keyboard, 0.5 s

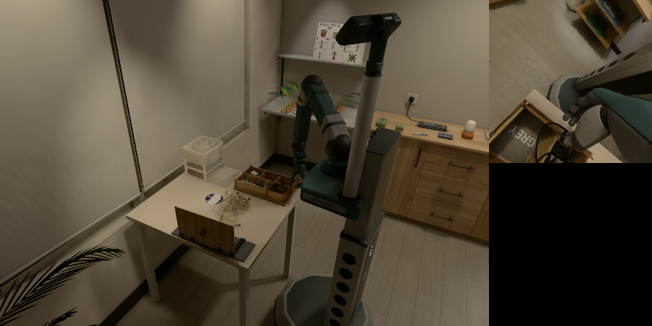R 283 1054 1573, -46 87 18, 70 48 -52, 21, tips 15 29 124, 23 65 126, 6 65 126. Base. Camera 1151, 0 51 86, 100 0 0

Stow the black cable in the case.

> a3 f6 w1 x1
